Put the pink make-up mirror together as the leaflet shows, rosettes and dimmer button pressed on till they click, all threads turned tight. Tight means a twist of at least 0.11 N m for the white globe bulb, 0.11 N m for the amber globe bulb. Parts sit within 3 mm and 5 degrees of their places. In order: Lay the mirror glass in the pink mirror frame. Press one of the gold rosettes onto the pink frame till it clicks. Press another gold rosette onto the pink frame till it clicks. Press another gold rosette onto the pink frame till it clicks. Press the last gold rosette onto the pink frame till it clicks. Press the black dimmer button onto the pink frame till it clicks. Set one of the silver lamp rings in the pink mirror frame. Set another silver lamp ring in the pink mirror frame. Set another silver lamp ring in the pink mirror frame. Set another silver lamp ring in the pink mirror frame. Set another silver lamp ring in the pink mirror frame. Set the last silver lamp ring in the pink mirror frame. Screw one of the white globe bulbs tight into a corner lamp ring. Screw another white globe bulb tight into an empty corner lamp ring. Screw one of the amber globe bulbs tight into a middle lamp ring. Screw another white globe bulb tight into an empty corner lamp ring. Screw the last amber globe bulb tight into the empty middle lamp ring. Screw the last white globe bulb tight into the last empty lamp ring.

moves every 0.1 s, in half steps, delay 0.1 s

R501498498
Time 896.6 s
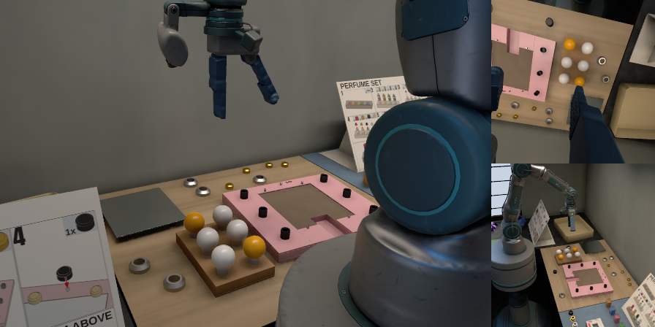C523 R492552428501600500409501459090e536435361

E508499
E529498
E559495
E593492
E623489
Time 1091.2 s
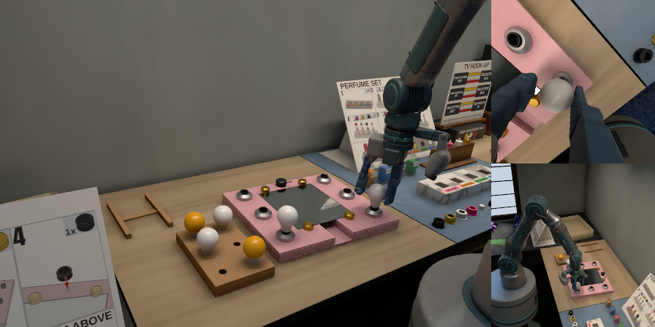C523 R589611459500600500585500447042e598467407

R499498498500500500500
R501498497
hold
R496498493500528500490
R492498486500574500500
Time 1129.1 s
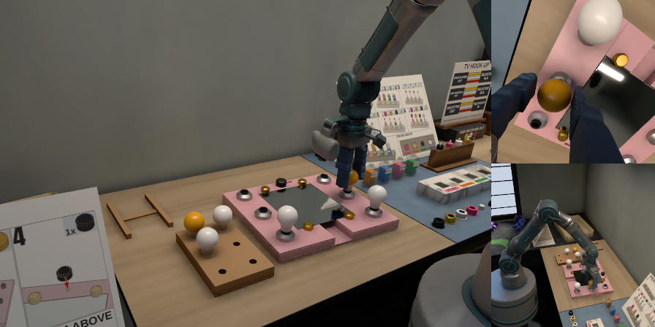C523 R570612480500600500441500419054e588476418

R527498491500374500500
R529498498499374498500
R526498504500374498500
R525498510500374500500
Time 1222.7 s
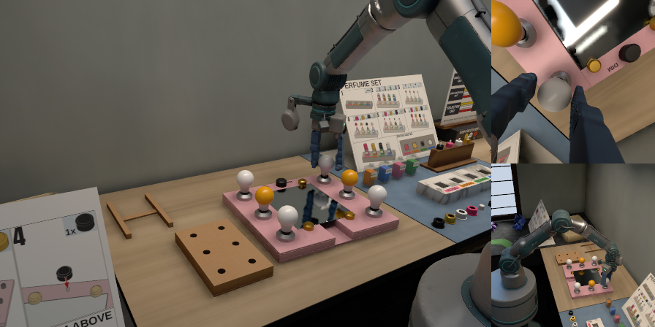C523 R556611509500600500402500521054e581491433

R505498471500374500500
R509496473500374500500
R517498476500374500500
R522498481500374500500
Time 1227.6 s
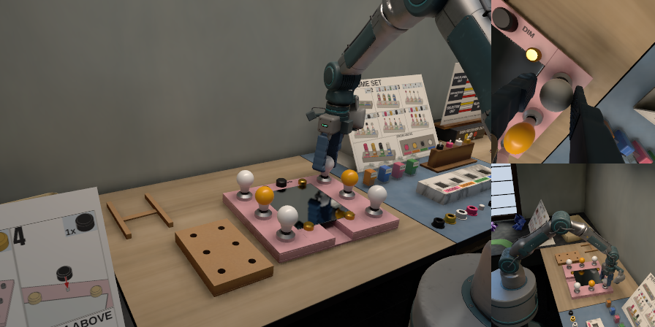C523 R566612511500600500565500576054e586492435

R492498506500450500500
R484498513502404499500
R478496510502378499500
R475496501500374500500
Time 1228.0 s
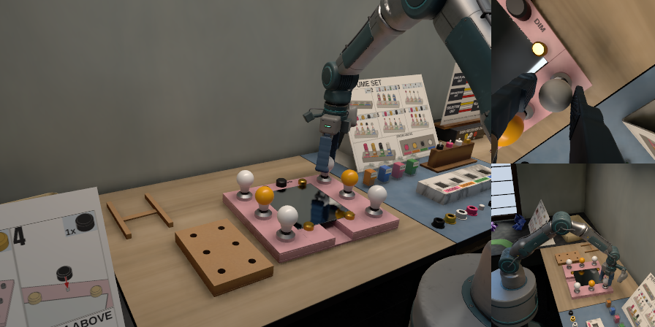C523 R564612514501600500514500599054e584494436

R473496494500374502500
R473498490502374502500
R476498484502374501500
R483498478500374500500
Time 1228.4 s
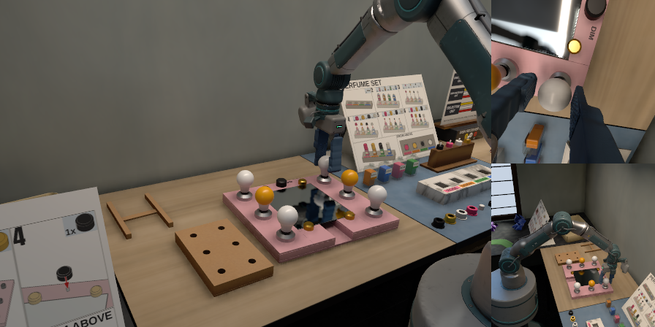C523 R559612513500600500440500580054e582494436

R488498475500374500500
R491496472501374502500
R497496469501374502500
R504496471500374500500
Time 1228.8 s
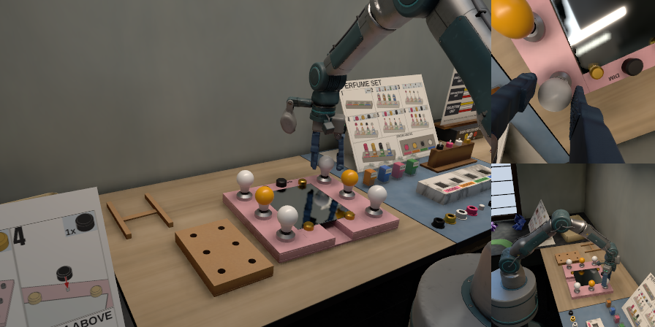C523 R556612508500600500400500503054e581491433

R510498473500374500500
R514498475500374500500
R521498480500374500500
R525498485500374500500
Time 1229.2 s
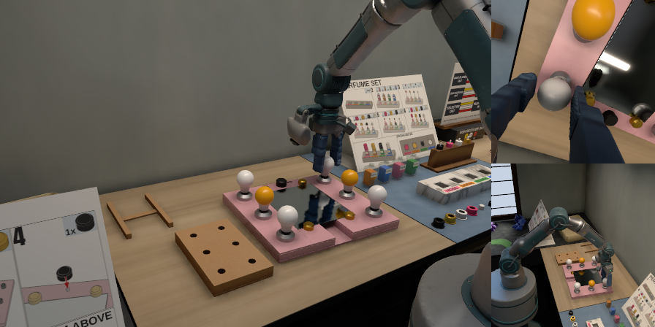C523 R558612502500600500435500424054e582488430

R527498489500374500500
R526498494502374499500
R526498500502374500500
R528496506500374498500
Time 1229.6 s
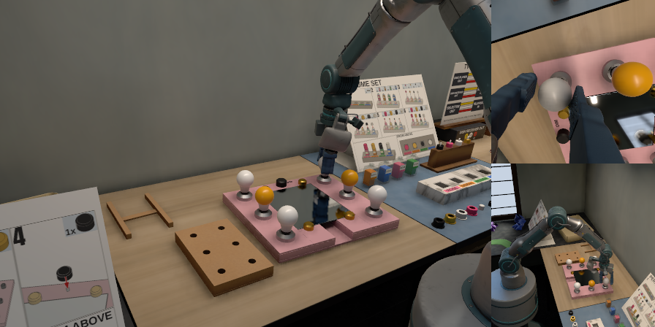C523 R563612501500600500518500402054e585486430

R525496514501374498500
R518498517501378498500
R509498517500404500500
R501498512500434500480
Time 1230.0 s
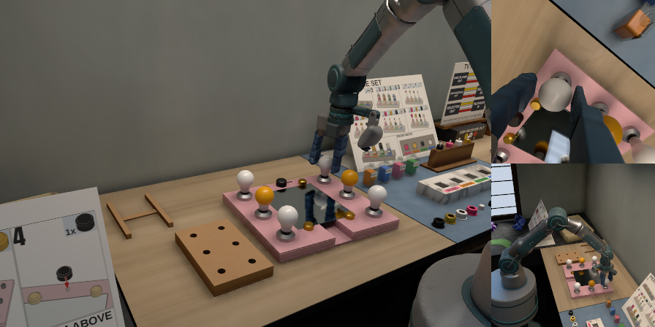C523 R568612504500600500587500451054e587488432

R498496505502468499500
R500496500502488499500
hold
R501496496500510500500
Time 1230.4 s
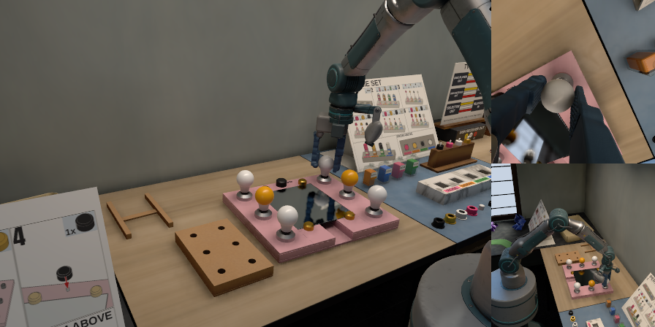C523 R568612506500600500596500471041e587488432

R497496489500552500500
R492498482500596500490
R486498480500620500500
R481498481498622501500
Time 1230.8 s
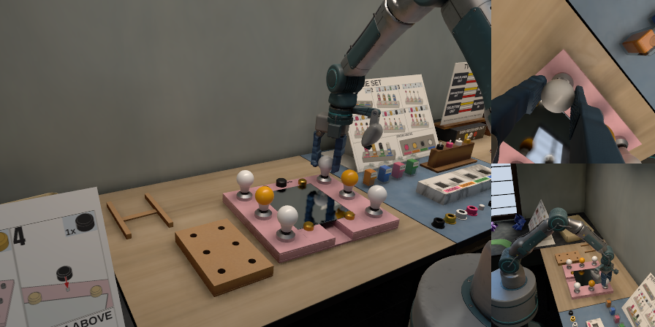C523 R566612504501600501573500432041e586487431

R479498487497624503500
R477498492498624504500
R476498497499624502500
R476498501498624502500
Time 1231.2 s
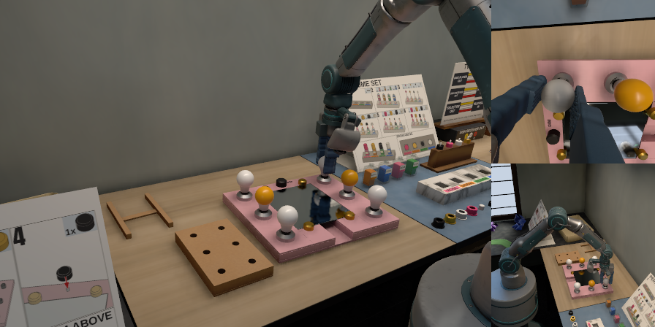C523 R562612502501600500484500401041e584487430

R477498506498624502500
R480498510499624503500
R484498516499624503500
R488498519500624503500
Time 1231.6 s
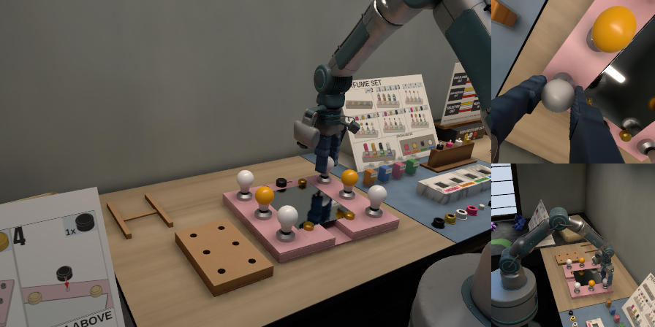C523 R558612504501600500419501441040e582490432

R492496521501624503500
R497496522499624502500
R502496522500624502500
R507496521502624502500
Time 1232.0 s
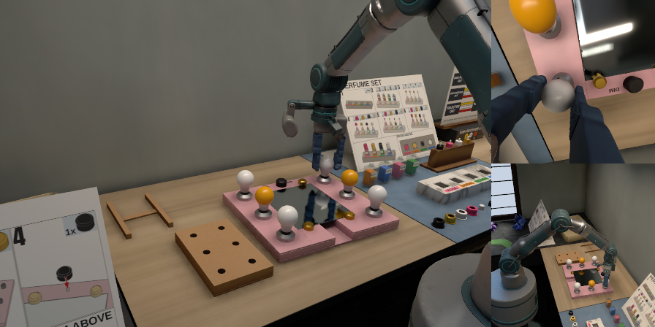C523 R558612509501600499403501525040e582493435

R513496519503624501500
R517496515502624499500
R520496511501624499500
R522496506501622498500
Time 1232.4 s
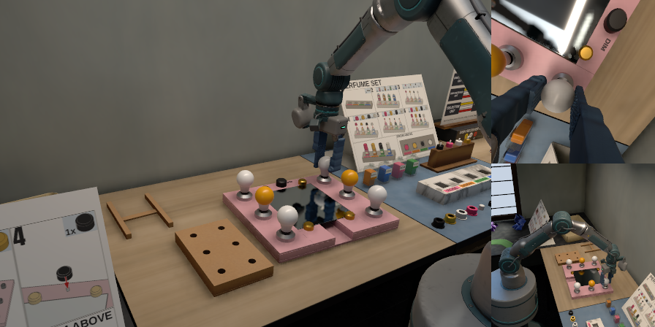C523 R561612512500600499467501594040e583494436

R521496501501610498500
R519496496500598500500
R516496493502592500490
R514496491500590500500
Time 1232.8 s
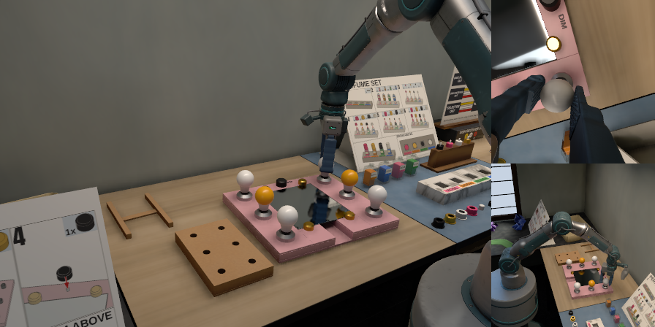C523 R564613512500600500528501596042e585493436

R513496489500588500500
R512496489500582500500
R507496490502556499500
R503496494
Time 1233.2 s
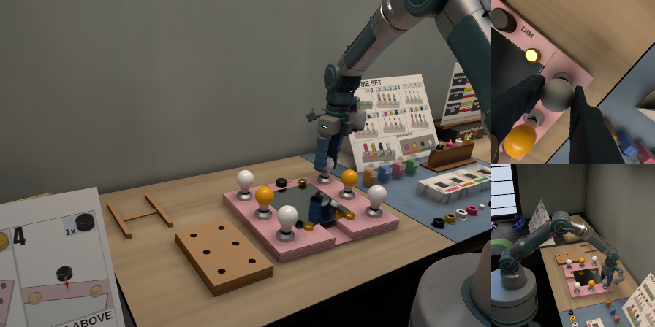C523 R567613511500600500575500566042e586491435

R498496499500508500500
hold
hold
R500496500500502500514
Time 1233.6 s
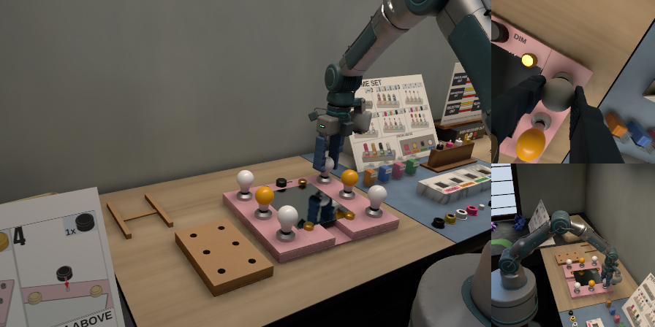C523 R567613510500600500578500562041e586492435

R502496501
hold
R501498498
hold
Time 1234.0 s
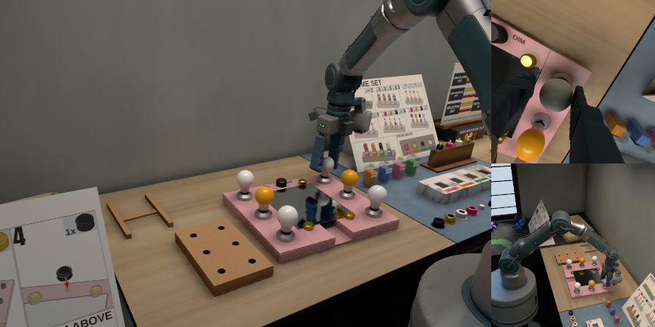C523 R567612511500600500579500561055e586492435

hold
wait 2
R500472497
R500444497500500500524
R500424497
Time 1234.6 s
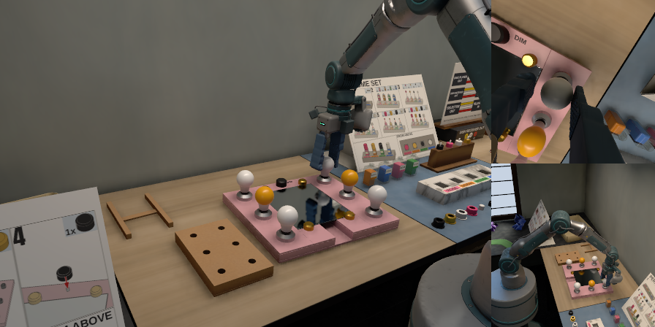C523 R567607511500600500579500561055e587489433

R500422497
R500418497
R500416497
R500428497
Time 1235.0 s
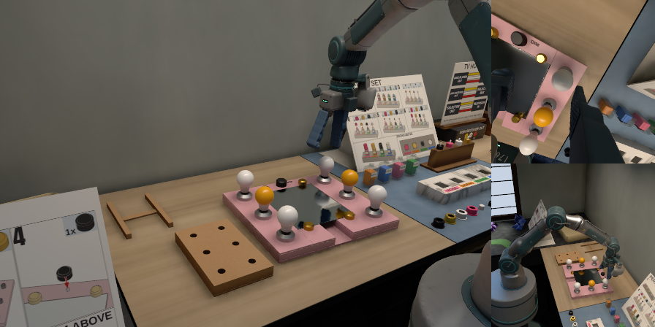C523 R567591511500600500579500561079e588483428

R500450497
R500474500
hold
hold
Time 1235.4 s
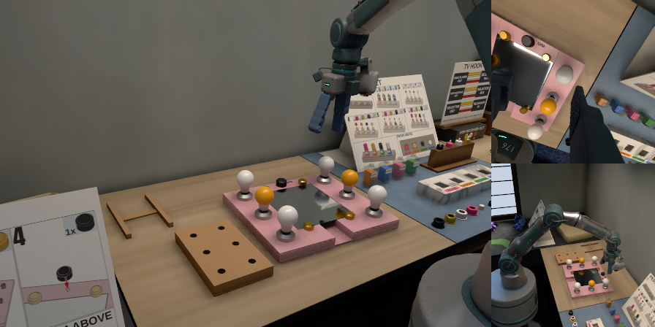C523 R567585511500600500579500561079e589482426

hold
hold
hold
hold
